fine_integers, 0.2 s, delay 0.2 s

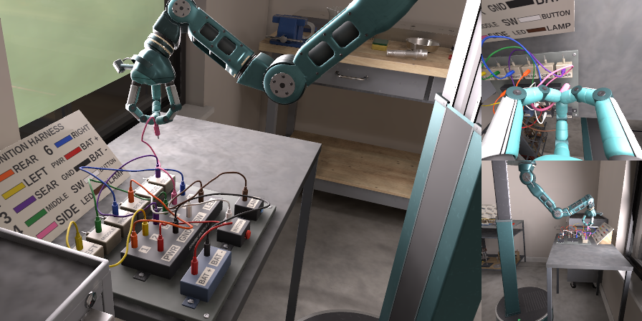R 568 -106 970, -3 16 -99, -87 -48 -6, 0, tips 0 -10 137, 4 3 136, -9 5 137. Base. Camera 494 888 1397, -11 -88 -46, -99 9 6
56788,-10574,96961,-25975,15262,1560,33,0,-972,13733,438,253,13605,-919,531,13687,0,0,0

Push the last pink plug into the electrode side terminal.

59089,-4478,91125,-24807,13028,2722,0,0,277,12722,-1004,-593,12253,677,-367,12290,5,0,3
